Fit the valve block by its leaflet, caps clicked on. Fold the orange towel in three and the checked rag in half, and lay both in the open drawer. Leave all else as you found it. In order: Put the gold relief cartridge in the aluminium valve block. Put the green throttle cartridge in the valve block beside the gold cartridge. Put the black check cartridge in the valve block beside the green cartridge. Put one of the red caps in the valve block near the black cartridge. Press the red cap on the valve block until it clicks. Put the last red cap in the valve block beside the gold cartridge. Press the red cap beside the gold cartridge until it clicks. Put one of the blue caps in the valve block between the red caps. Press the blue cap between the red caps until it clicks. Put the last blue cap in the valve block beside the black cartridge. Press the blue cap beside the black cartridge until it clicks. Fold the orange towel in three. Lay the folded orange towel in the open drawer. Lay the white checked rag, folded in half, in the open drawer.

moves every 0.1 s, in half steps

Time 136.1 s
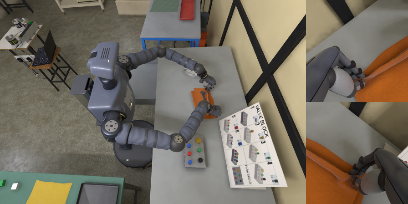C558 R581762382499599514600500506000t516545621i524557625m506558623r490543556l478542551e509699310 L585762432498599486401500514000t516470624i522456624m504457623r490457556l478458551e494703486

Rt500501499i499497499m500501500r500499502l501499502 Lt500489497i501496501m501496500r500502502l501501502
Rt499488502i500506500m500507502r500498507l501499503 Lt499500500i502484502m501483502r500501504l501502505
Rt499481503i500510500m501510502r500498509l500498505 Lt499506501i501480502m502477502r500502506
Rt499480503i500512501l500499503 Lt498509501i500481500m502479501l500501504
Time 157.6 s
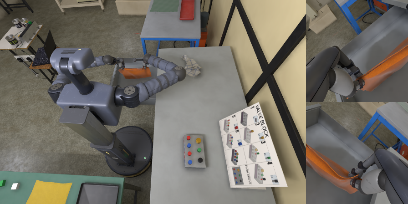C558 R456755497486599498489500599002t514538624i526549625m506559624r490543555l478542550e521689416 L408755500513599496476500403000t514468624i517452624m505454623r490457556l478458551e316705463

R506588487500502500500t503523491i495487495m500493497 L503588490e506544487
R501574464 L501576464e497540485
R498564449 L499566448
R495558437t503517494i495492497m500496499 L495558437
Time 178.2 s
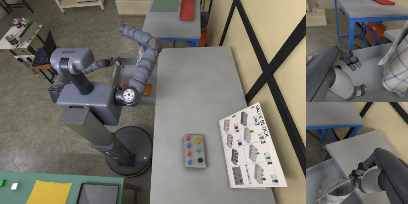C558 R454706516500600507590497544000t513540625i524545624m508549626r490543556l478542551e486656443 L409755511567574497486509401040t514481624i524426626m506425625r490460566l478461560e302719451

hold
hold
hold
hold
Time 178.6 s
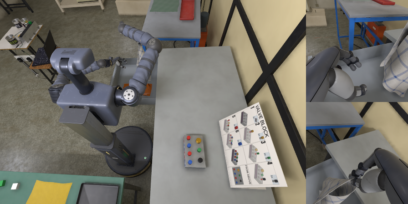C558 R454706516500600507590497544000t513540625i524545624m508549626r490543556l478542551e486656443 L409755511567574497486509401040t514481624i524426626m506425625r490460566l478461560e302719451

hold
hold
hold
L533498504497484497500
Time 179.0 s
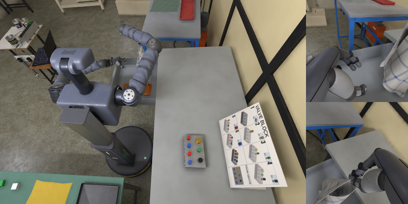C558 R454706516500600507590497544000t513540625i524545624m508549626r490543556l478542551e486656443 L410755511567574498487509401040t514481624i524426626m506425625r490460566l478461560e302719451

L566496508495468493500
L583496509495462493500
L580500509495462493500e600544504
L569510507497474495500
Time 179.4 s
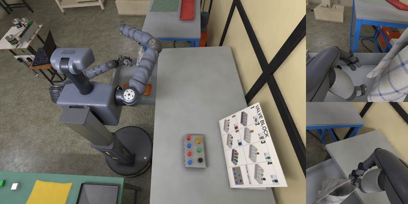C558 R454706516500600507590497544000t513540625i524545624m508549626r490543556l478542551e486656443 L427754514570571513514504401040t515481624i524426626m506425625r490460566l478461560e320730452

L555522509498486499500
L544532510
L536534506
L522524502
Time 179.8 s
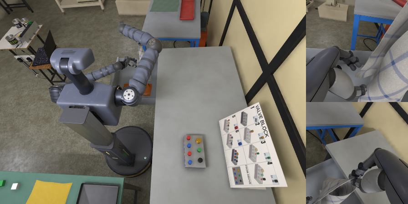C558 R454706516500600507590497544000t513540625i524545624m508549626r490543556l478542551e486656443 L436761516569571515517504402040t515481624i524426626m506425625r490460566l478461560e332733451

L508508499
hold
Lt500496500i500505500m500504500
R500500500 Lt500495500i500506500m500505500
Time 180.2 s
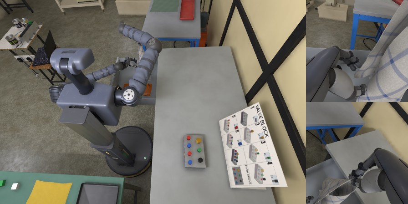C558 R454706516500600507590497544000t513540625i524545624m508549626r490543556l478542551e486656443 L436761515569571515517504402039t515480624i524427626m506426625r490460566l478461560e333734451

Lt500495500i500506500
Lt500496500i500506500m500505500
Lt500496500i500506500m500505500
Lt500496500i500506500m500505500
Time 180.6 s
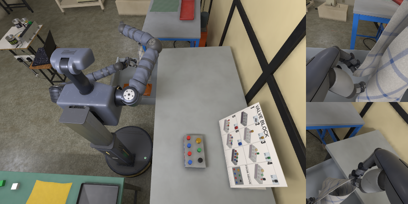C558 R454706516500600507590497544000t513540625i524545624m508549626r490543556l478542551e486656443 L436761515569571515517504402024t515474624i524436626m506434625r490460566l478461560e333734451

Lt500496500i500506500m500505500
Lt500496500i500506500m500505500
Lt500496500i500506500m500505500
Lt500496500i500506500m500505500
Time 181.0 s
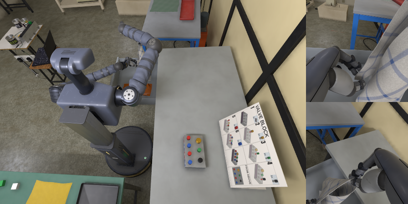C558 R454706516500600507590497544000t513540625i524545624m508549626r490543556l478542551e486656443 L436761515569571515517504402013t515469624i524443626m506440625r490460566l478461560e333734451

Lt500496500i500506500m500505500
Lt500495500i500506499m500505500
Lt500495500m500505500
Lt500495500i500505499m500505500
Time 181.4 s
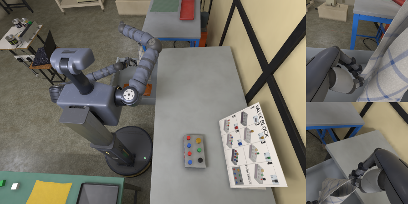C558 R454706516500600507590497544000t513540625i524545624m508549626r490543556l478542551e486656443 L436761515569571515517504402001t515464624i524450625m506446625r490460566l478461560e333734451

Lt500495500i500504499m500505500
Lt500495500m500505500
Lt500494500m500505500
Lt500492499m500505499
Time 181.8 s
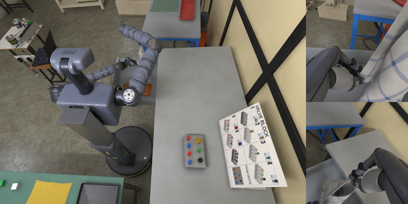C558 R454706516500600507590497544000t513540625i524545624m508549626r490543556l478542551e486656443 L436761515569571515517504402000t515462626i525451625m506450627r490460566l478461560e333734451

Lt501492498i498502500m500504498
Lt501483494i497506498m499508496r500500497l501500498
Lt502476490i496511496m498511493
Lt503475489i496512495m498512493r500500497l501500497
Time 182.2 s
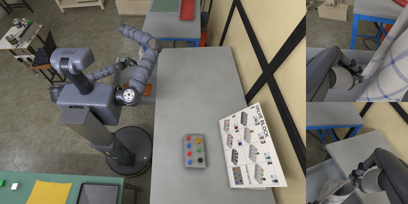C558 R454706516500600507590497544000t513540625i524545624m508549626r490543556l478542551e486656443 L436761515569571515517504402000t515459625i524451625m504452625r490460564l479461558e333734451

Lr500500497l501500497
Lr500500497
L500500500r500500497l500500498
Lr500500497l500500498
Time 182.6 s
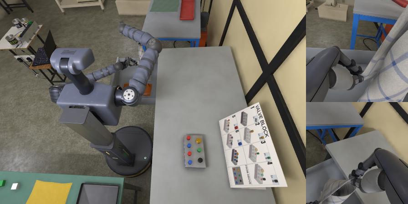C558 R454706516500600507590497544000t513540625i524545624m508549626r490543556l478542551e486656443 L436761516569571515517504402000t516458624i523450625m508452625r490460560l479461554e333734451

Ll500500498
Lr500499497l500499498
Ll500499498
hold
Lr500499499l500499499
hold
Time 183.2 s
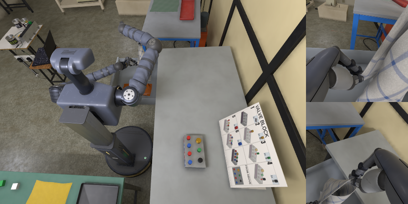C558 R454706516500600507590497544000t513540625i524545624m508549626r490543556l478542551e486656443 L436761516569571515517504402000t516458624i523450625m508452625r490458556l478459551e333734451

Lr499499499l500499499
Lr499499499
hold
Lr500499499
R504500508501492498500 L490486510503500503500
R511504522507478498500 L472462528504500508500
R516508531511468496500 L459442541505502512500r500499500e473452530
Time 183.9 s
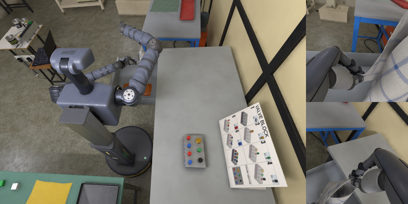C558 R455706519501600509586495550000t513540625i524545624m508549626r490543556l478542551e488656442 L433758518567572516517506402000t516458624i523451625m508452625r490457556l478458551e332732453

R517508532512464495500 L454436543507504514500e469446531
R516508534512464495500 L454438543509502515500e473450527
R516508534514466496500 L457438543507502514500e478452523
R516508534514466496500 L460436542507502514500e482452522
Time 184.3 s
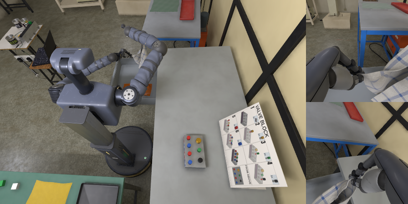C558 R458708527501598519570486570000t513540625i523544624m508549626r490543556l478542551e494659439 L423744528560578519514513402000t516458624i523451625m508452625r490457556l478458551e326720459

R515508533514464496500 L462438544507502516500e485450521
R513508534514464496500 L467440540509502520500e493450521
R513506531515466494500 L472444537512504526500e500452518
R511508530514466493500 L478446536516504528500e506450518
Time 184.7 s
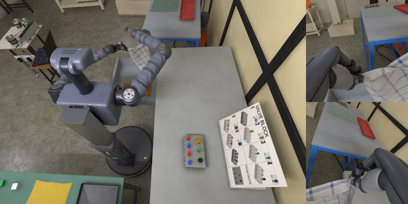C558 R461709534499596527552478583000t513540625i523544624m508549626r490543556l478542551e500662436 L416733536550584523511520403000t516458624i523451625m508452625r490457556l478458551e324710463

R511508530512464495500 L482446534516504528500e509448518
R513506531514464496500 L482446534514504527500
R511508530514466496500 L482446534516504528500
R511508530514466496500e513512490 L482446534516502528500
